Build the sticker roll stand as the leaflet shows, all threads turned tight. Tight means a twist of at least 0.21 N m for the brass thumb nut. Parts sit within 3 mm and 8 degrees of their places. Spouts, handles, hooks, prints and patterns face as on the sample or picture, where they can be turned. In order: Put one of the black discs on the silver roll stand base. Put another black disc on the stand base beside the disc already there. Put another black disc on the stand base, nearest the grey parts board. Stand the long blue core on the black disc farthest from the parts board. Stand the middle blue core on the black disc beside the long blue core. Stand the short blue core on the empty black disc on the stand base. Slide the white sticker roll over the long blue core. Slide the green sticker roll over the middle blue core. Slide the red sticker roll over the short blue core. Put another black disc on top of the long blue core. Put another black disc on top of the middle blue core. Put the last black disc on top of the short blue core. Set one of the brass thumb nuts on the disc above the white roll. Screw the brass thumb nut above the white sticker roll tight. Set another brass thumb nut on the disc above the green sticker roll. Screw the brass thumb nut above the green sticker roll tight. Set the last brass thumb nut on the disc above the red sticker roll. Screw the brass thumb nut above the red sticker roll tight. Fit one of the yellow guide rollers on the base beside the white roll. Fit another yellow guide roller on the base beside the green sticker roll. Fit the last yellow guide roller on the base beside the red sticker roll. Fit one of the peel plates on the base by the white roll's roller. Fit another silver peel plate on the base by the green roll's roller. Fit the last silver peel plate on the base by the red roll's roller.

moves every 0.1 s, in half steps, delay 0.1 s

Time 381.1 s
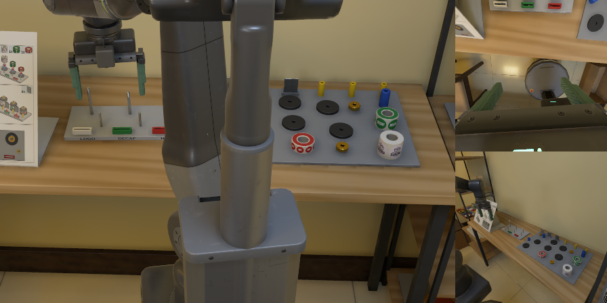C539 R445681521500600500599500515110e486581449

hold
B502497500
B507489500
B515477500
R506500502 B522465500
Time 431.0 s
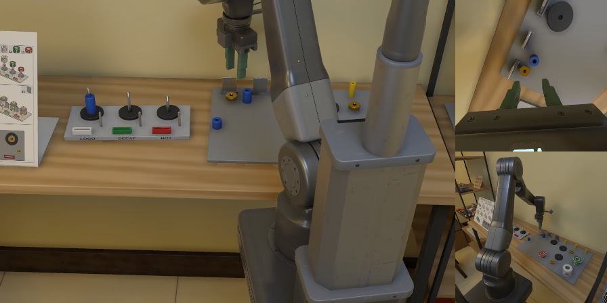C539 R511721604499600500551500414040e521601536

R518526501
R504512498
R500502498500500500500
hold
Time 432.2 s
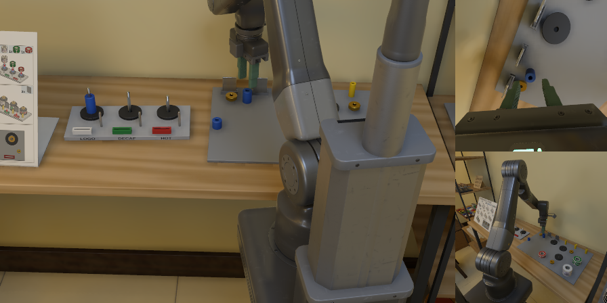C539 R514726604500600500550500413040e521603538

R500514500
R500534502
R500548502502500500500
R500550498
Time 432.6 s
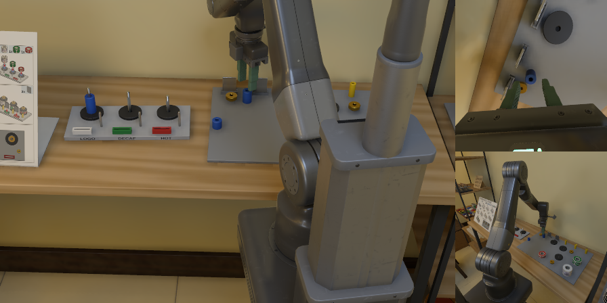C539 R514731605500600500550500413040e520606542

R500538498
R500524498
hold
hold
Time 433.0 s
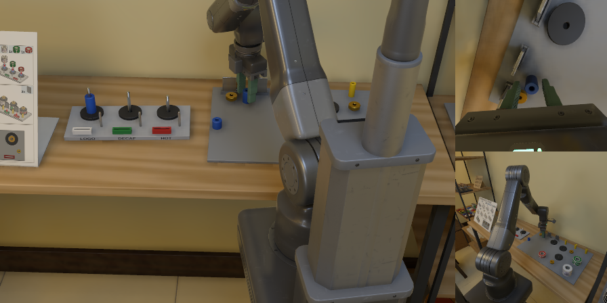C539 R514738605500600500550500413040e518609545

hold
R500500498500500500460
hold
hold
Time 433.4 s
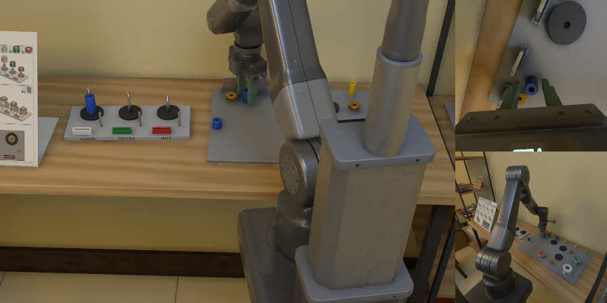C539 R514738605500600500550500413040e518609545

hold
R502498498
hold
hold
hold
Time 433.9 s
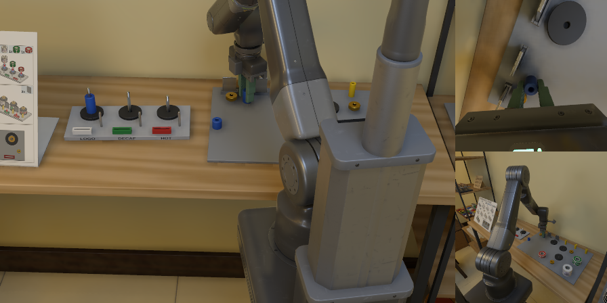C539 R514738605500600500550500413023e518609545

R500496498
R500490498
R500474498
R500452500
R496434498500498502500
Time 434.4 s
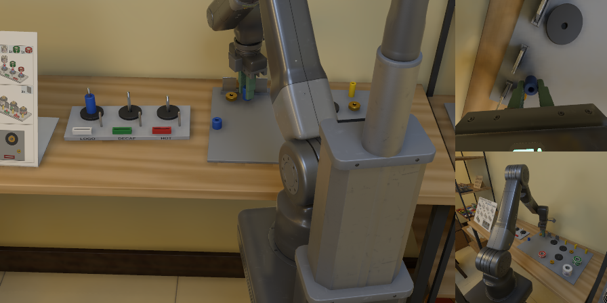C539 R514733605500600500550500413023e519606542

R486424495500492500500
R463430490500482500500
R429448482500468500500
R401468474500456500500
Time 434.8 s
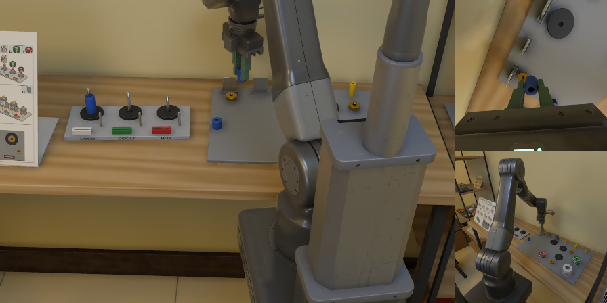C539 R506719603500600501561501421023e518600533

R388484471500448500500
R382494471500444500500
R382498471498442500500
R382498471500440500500
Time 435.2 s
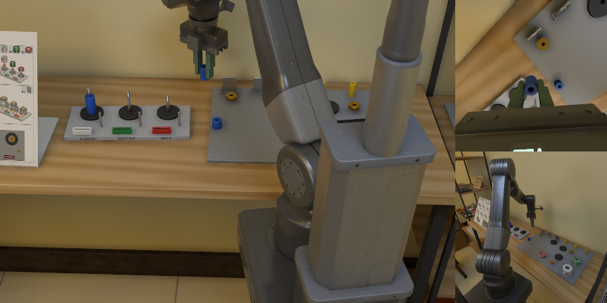C539 R481717597501600500587500451023e507601529

R382498471500442502500
R382500471500446502500
R384498471500450500500
R397498474500460500500
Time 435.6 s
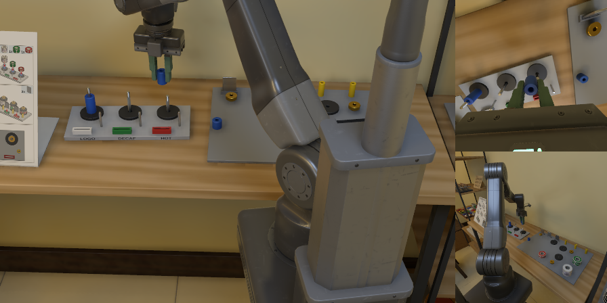C539 R456717591501600500599499490023e495605526

R415498479500472502500
R443500485500486502500
R469498490
R488498495
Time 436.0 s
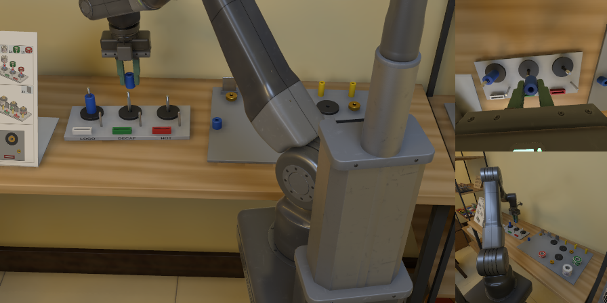C539 R442718588501600500600499503023e488609525

hold
R502498498500498500500
hold
hold
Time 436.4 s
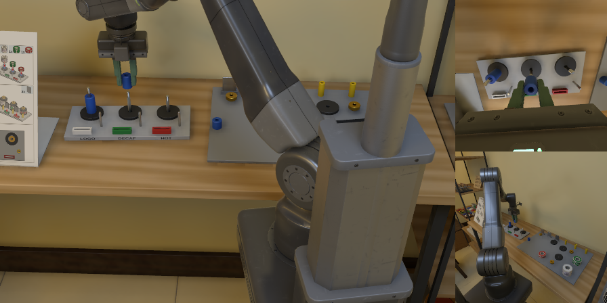C539 R441718588501600500600499504023e488609525

R502506498
R502516496
R502522496
R502522496500502502500
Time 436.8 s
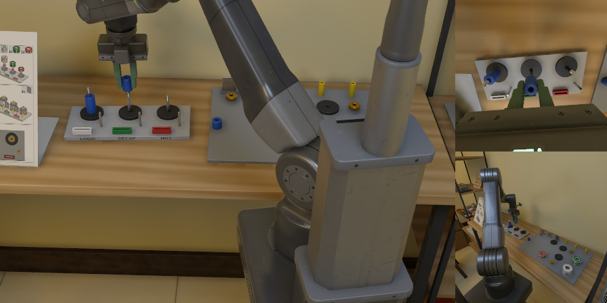C539 R441721587501600500600499504023e487610525

R502532498
R502546498
R502552498
R502548498
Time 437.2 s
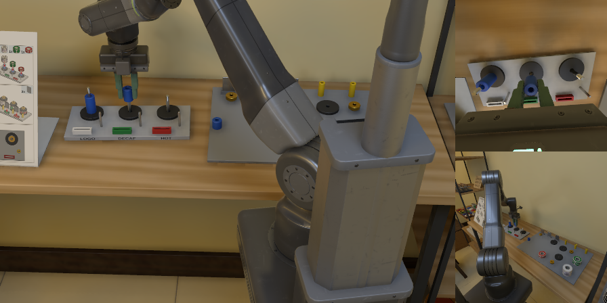C539 R441730587500600500600500503023e484614528

R502536498
R502522498
R502508498
hold
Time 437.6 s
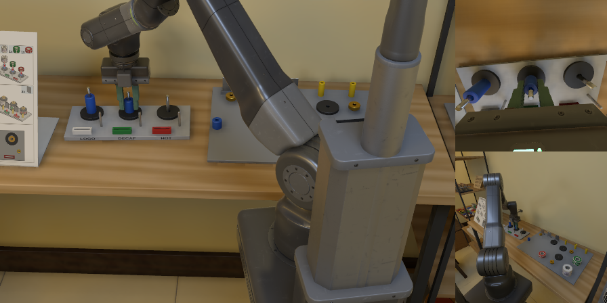C539 R441735588500600500600500503023e482617529

hold
R502498498500500500517
hold
hold
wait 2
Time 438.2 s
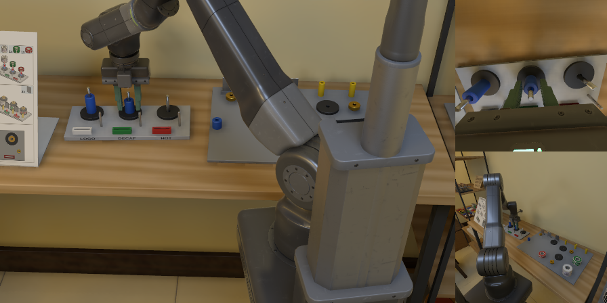C539 R441735587500600500600500503040e482617529

hold
R500494498
R500490498
R502474498
R504454500
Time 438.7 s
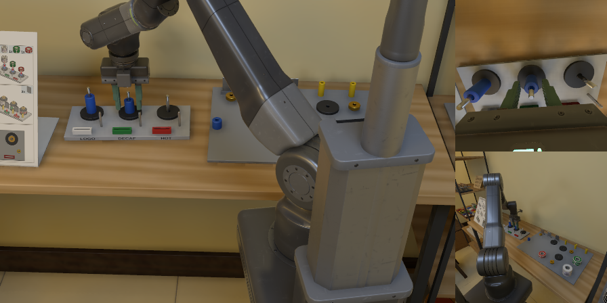C539 R441734587500600500600500503040e483616529

R508440498
R518438495
R543450489
R575466482
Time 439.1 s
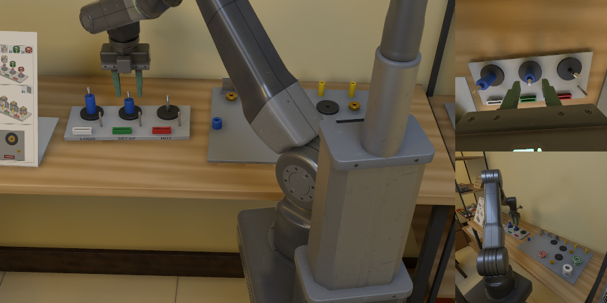C539 R444722587500600500600500503040e489608525

R601480478500498500500
R618488475
R622496471
R622504471
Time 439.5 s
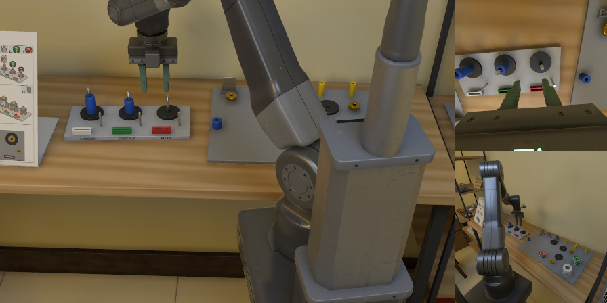C539 R465719582499600500600501504040e502598521

R618516473
R614530475
R591542479
R559552487
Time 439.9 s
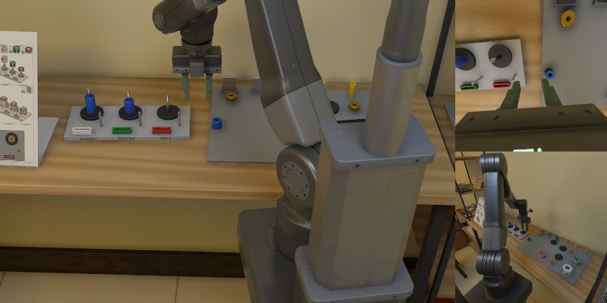C539 R490724577499600500600501504040e511595521

R531548492
R512530497
R504512498
hold
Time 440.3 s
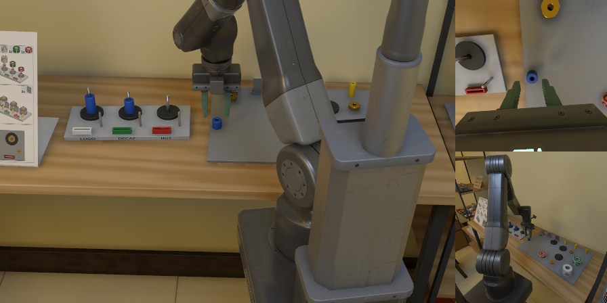C539 R495732576500600500600500504040e510597525

hold
hold
R502510500
R504522502
R504530502
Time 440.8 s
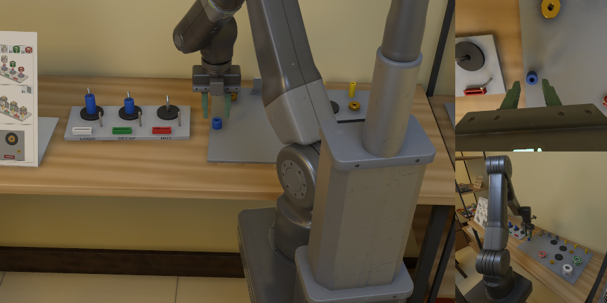C539 R496734576500600500600500504040e509599527

R502528500502500500500
R502522498
R502514498
R502506498
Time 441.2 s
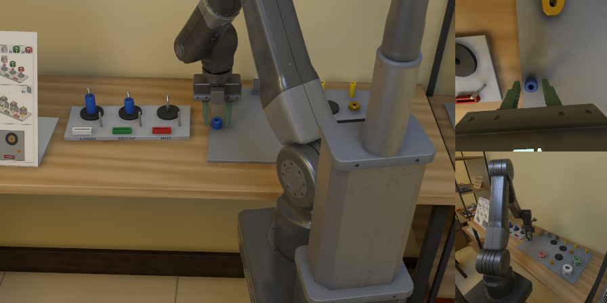C539 R496739577500600500600500504040e507602530

hold
hold
R500500498500500500460
hold
hold
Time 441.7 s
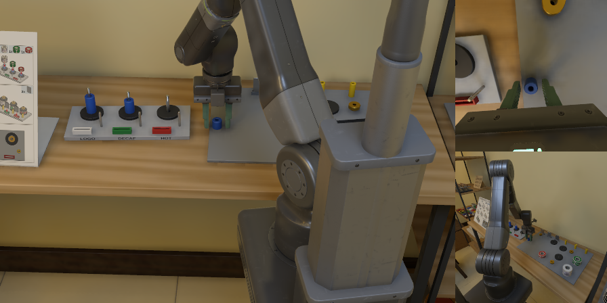C539 R496740576500600500600500504040e507602530

hold
R502498498
hold
R502494498
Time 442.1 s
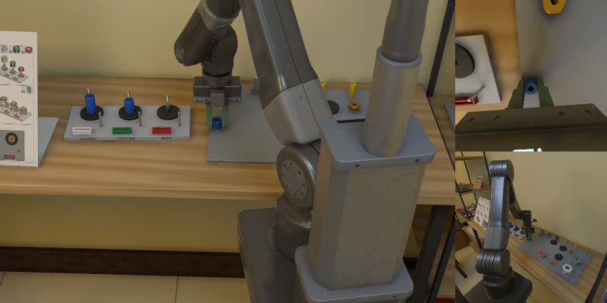C539 R496740576500600500600500504023e507602530

R502490498
R498474500
R494450502
R473430508
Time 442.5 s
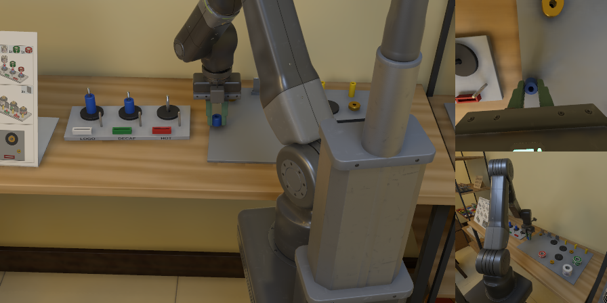C539 R495735577500600501600500504023e509599527

R447428519
R418442531
R399464540
R399484540
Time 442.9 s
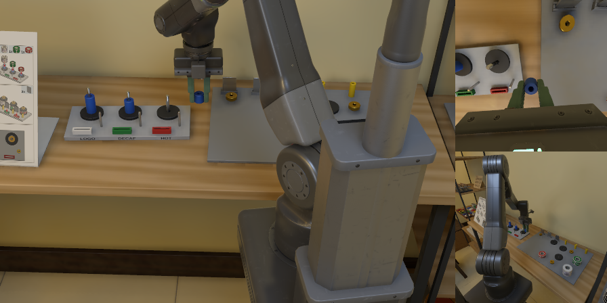C539 R479723583500600500600500504023e506598523

R414496533
R439498522500500502500
R467498512
R488498505
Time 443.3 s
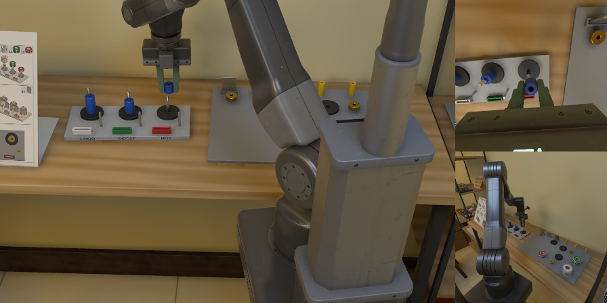C539 R465722589500600500600500504023e499603526

hold
hold
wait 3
R504498498
hold
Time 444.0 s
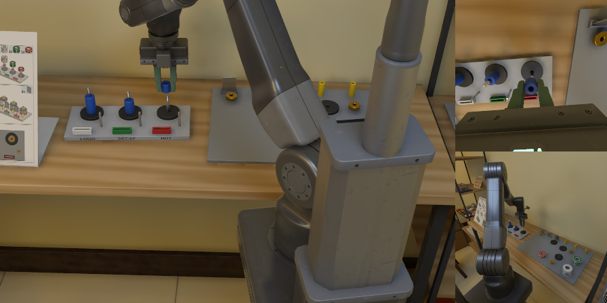C539 R465722589500600500600500504023e498603526

hold
hold
R504510498
R504520496
R504528496
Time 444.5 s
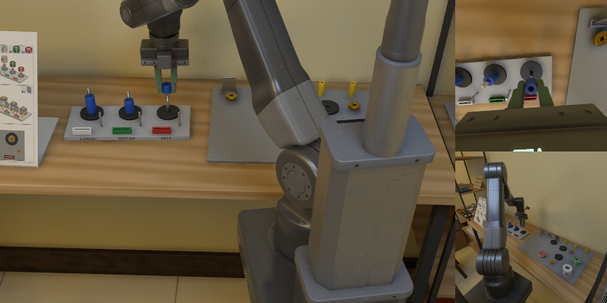C539 R465725589500600500600500504023e498604527

R502530496
R502542498
R502552498
R502544498
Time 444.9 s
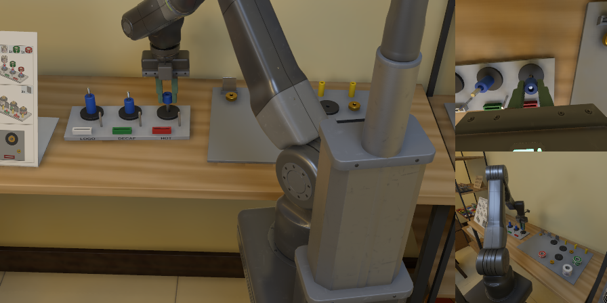C539 R465733589500600500600500504023e495608530

R504526498
R504510498
hold
hold
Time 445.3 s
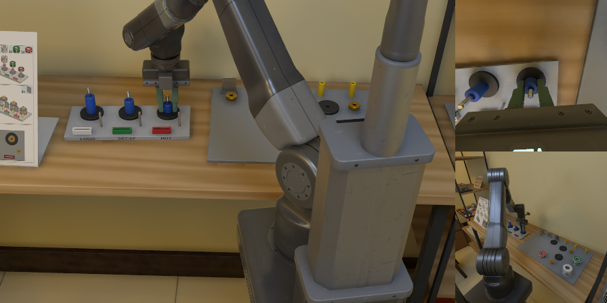C539 R465737589500600500600500504023e494610532

hold
R502500496500500500517
hold
hold
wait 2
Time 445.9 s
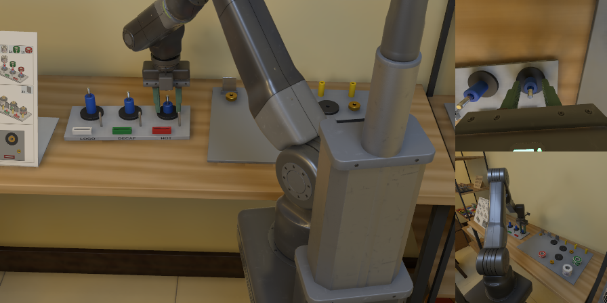C539 R465737588500600500600500504040e493610532

R502498500
R502494500
R502490498
R502474498
R502452498
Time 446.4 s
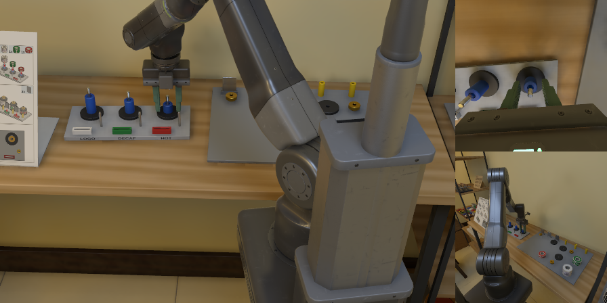C539 R465735588500600500600500504040e494609531

R512438497
R531440492
R559454483500500500530
R592472475
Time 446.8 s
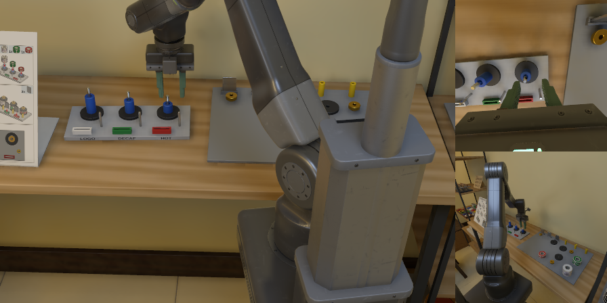C539 R472724587500600500600500504040e501601525

R614486469
R624492465
R626496465
R626498465
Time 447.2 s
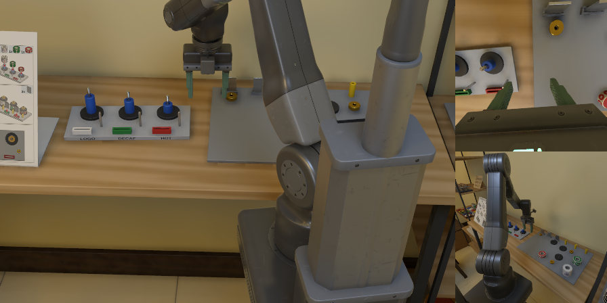C539 R497722580499600500600501504070e515594521

R626500465
R626500465
R628500466
R628498466
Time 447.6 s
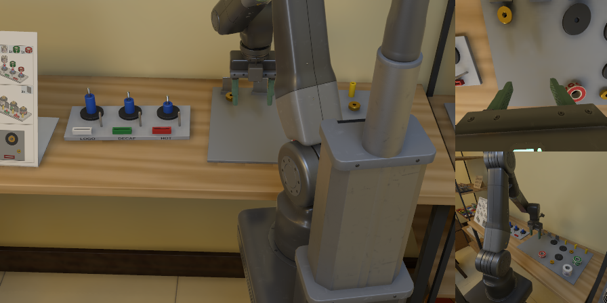C539 R523722573499600500600501504070e528589517

R626498465
R626498465
R626500467
R626500467500502498500
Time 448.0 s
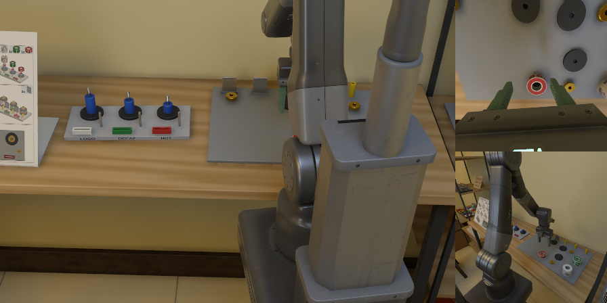C539 R550722566499600500600501504070e540587514

R626500465
R628500468
R628500468
R626500467
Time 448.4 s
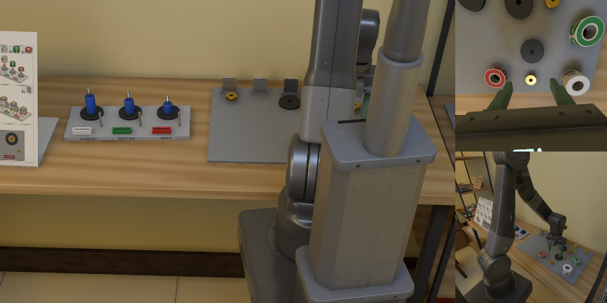C539 R577722559499600500600501503070e552587513

R612506471
R591518477
R561522486
R530520494
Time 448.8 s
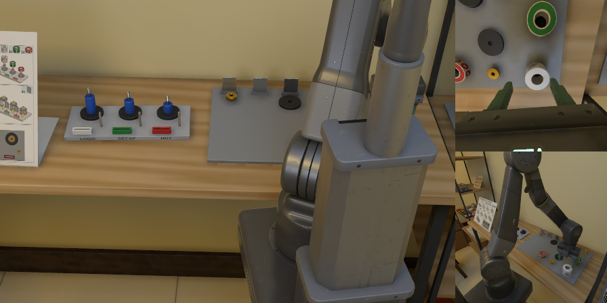C539 R596725554499600500600501503070e562589516

R508512498
hold
R498500498500500498500
hold
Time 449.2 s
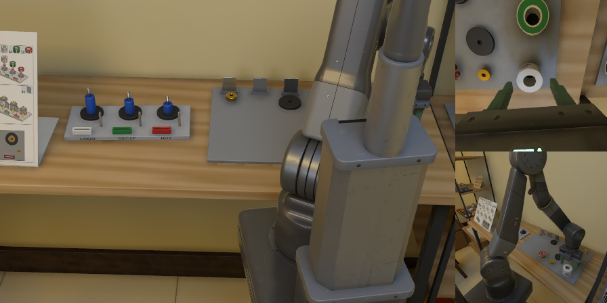C539 R598727553500600500600500503070e563590517

hold
R498512500
R496526500
R496536500
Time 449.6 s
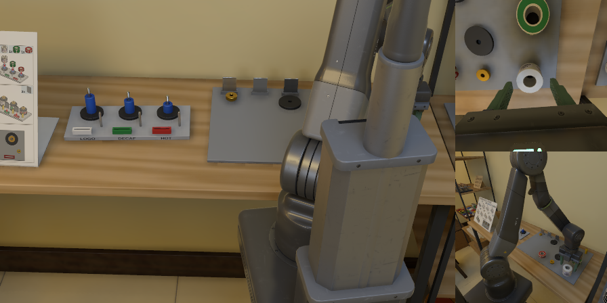C539 R597729553500600500600500503070e564591520

R498536498
R498528498
R498518498
R498508498
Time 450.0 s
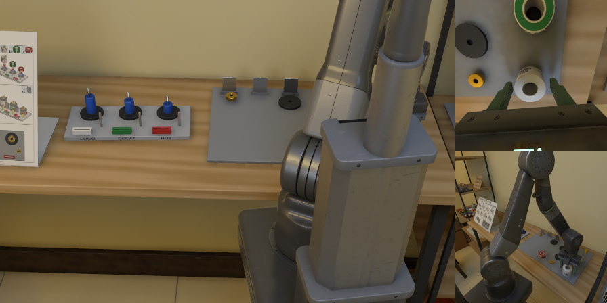C539 R597736553500600500600500503070e566594525

hold
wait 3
R496500500
hold
R496498500
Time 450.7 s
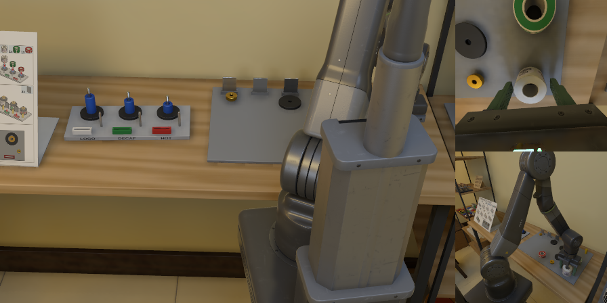C539 R597736553500600500600500503070e566595525

hold
hold
R498500498
R498500498500500498460
R498500498500500498460
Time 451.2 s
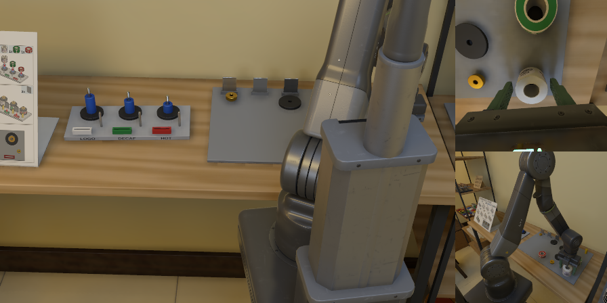C539 R597736553500600500600500503070e566594525

R498498498500500500460
R500498500
R500498500500500500460
R498500498500500500490
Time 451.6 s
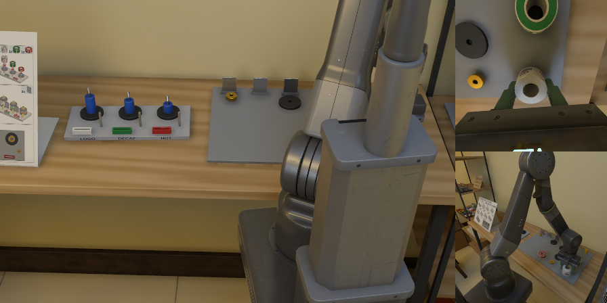C539 R597736553500600500600500503053e566594525

R498496498500500500490
R498490498500500500490
R498474500
R494448500
